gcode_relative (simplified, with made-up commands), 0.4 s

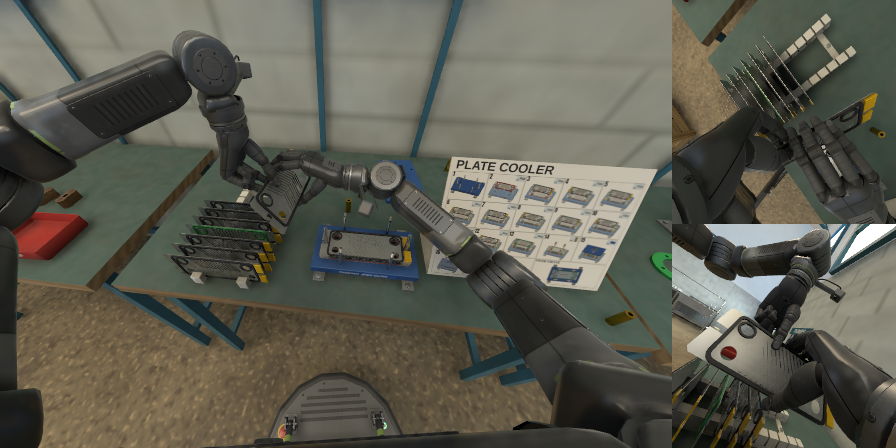R 510 91 207, 13 80 -59, 16 57 81, 82, tips 19 -1 125, 23 99 125, 3 93 126, -15 96 123, -28 97 106. L 482 113 239, -10 -64 -76, -12 -75 65, 0, tips 15 -40 125, 24 -53 125, 5 -54 125, -10 -43 56, -22 -41 51. Base. Head -3 46. Camera 91 -3 539, 67 -3 -75, -5 -100 0

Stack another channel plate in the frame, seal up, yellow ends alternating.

T1 G91 G1 X0.0 Y0.0 Z0.0 A0.0 B0.0 C0.0 S67.5
T2 G91 G1 X0.0 Y0.0 Z0.0 A0.0 B0.0 C0.0 S2.0
T2 M100 (thumb) -3.0 22.5 9.0
T2 M100 (index) 3.3 -15.6 6.2
T2 M100 (middle) 0.0 -11.2 5.1
